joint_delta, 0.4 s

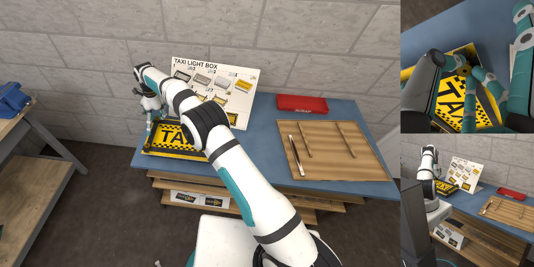R joints -42 67 41 0 72 118, 613 495 87, 0 0 -100, 24 -97 0, 18, tips 0 -17 146, 89 -29 145, 10 11 144, -5 18 145, -100 -32 140. Torso joints 718. Base. Head 8 53. Camera 18 201 795, 59 8 -80, 14 -99 0

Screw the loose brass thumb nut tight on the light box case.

R498499504499501980482t501515491i500500500m490497495r496480492l500500500 B500500500 E500500
